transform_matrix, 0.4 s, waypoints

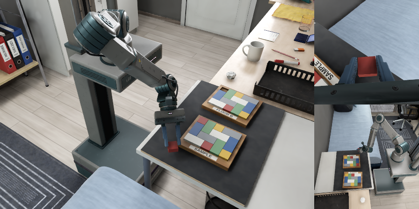R 497 -230 92, 52 -59 -62, -75 -66 0, 36. Base. Camera 797 -791 852, -41 62 -67, 84 55 0
matrix: 0.404 -0.752 0.520 0.497 -0.467 -0.659 -0.590 -0.230 0.786 -0.004 -0.618 0.092; gripper: 0.036
base: 0.000 0.000 0.000

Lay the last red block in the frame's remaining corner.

matrix: 0.508 -0.565 0.650 0.503 -0.352 -0.825 -0.442 -0.070 0.786 -0.004 -0.618 0.110; gripper: 0.033
